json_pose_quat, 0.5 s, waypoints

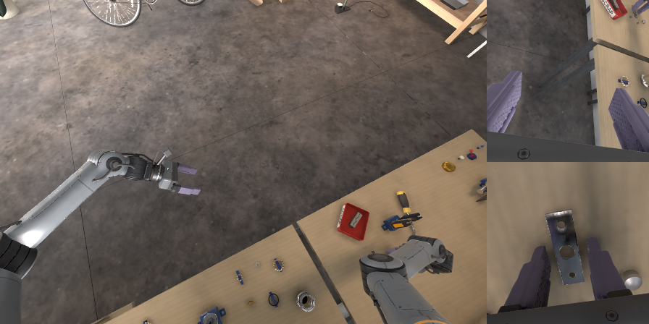R 160 -657 18, 0 0 -100, -92 -40 0, 40. L 462 171 261, -4 -80 -59, -89 -24 38, 94. Base. Camera 219 -2 972, 40 -2 -92, -4 -100 0
{"right": {"position": [0.160, -0.657, 0.018], "rotation": [0.000, 0.835, -0.550, -0.002], "gripper": 0.040}, "left": {"position": [0.462, 0.171, 0.261], "rotation": [0.391, 0.755, -0.476, 0.223], "gripper": 0.094}, "base": [0.000, 0.000, 0.000]}

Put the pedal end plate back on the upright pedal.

{"right": {"position": [0.162, -0.656, 0.011], "rotation": [0.000, 0.836, -0.549, -0.002], "gripper": 0.001}, "left": {"position": [0.462, 0.170, 0.260]}}
